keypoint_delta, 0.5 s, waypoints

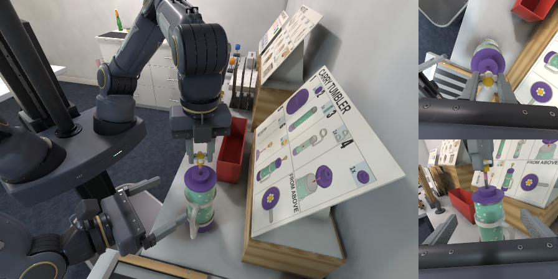R -84 383 244, 78 14 62, 62 0 -78, 110. L -11 305 303, 0 100 -1, 99 0 14, 31. Base. Camera 1388, 2 64 77, 100 -3 0

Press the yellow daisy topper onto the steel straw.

R500500501501501499500500498 L501500499523500505473499499 B500500500
